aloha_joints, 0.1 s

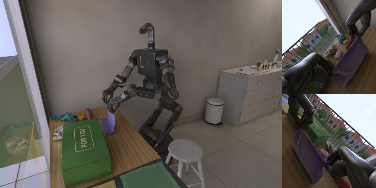R joints 37 6 -53 101 -3 -79 45, 501 49 862, 23 5 -97, 95 21 23, 0, tips 17 45 122, 22 61 126, 4 53 124, -12 51 122, -27 53 110. L joints 31 41 -22 95 64 -59 -19, 544 246 875, 18 -14 -97, -77 59 -23, 0, tips 15 -43 123, 22 -56 127, 3 -54 125, -13 -47 122, -28 -49 110. Torso joints 298. Base. Camera 1001 1274 1419, -53 -77 -35, -82 57 -1
[0.537, 0.723, -0.376, 1.662, 1.113, -1.031, -0.335, 0.00, 0.015, -0.043, 0.123, 0.022, -0.056, 0.127, 0.003, -0.054, 0.125, -0.013, -0.047, 0.122, -0.028, -0.049, 0.110, 0.644, 0.105, -0.924, 1.759, -0.045, -1.385, 0.780, 0.00, 0.017, 0.045, 0.122, 0.022, 0.061, 0.126, 0.004, 0.053, 0.124, -0.012, 0.051, 0.122, -0.027, 0.053, 0.110, 0.298, 0.000, 0.000, 0.000]

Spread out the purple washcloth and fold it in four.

[0.489, 0.746, -0.372, 1.693, 1.106, -1.026, -0.325, 0.00, 0.019, -0.069, 0.110, 0.019, -0.035, 0.118, 0.005, -0.046, 0.122, -0.013, -0.047, 0.122, -0.027, -0.049, 0.110, 0.616, 0.099, -0.941, 1.769, -0.057, -1.408, 0.786, 0.00, 0.019, 0.066, 0.111, 0.020, 0.041, 0.118, 0.004, 0.048, 0.122, -0.012, 0.052, 0.122, -0.027, 0.054, 0.110, 0.298, 0.000, 0.000, 0.000]
